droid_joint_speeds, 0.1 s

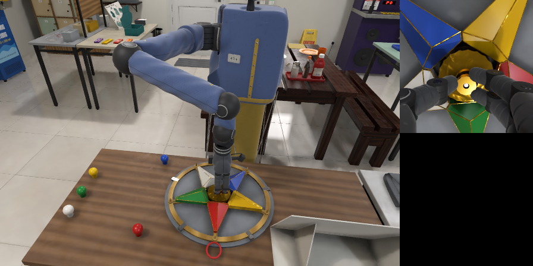R joints 95 21 -102 97 -79 3 152, 759 -2 70, 0 1 -100, 97 25 1, 15, tips 0 -23 176, 15 13 178, -15 17 177. Torso joints 638. Base. Camera 1482 83 830, -80 -19 -57, -24 97 1

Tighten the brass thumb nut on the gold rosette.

[-0.02, 0.01, 0.02, 0.00, -0.01, -0.01, 0.20, 1.00, 0.000, 0.000, 0.000, 0.000, 0.000, 0.000, 0.000, 0.000, 0.000, 0.000, 0.000, 0.000, 0.00]
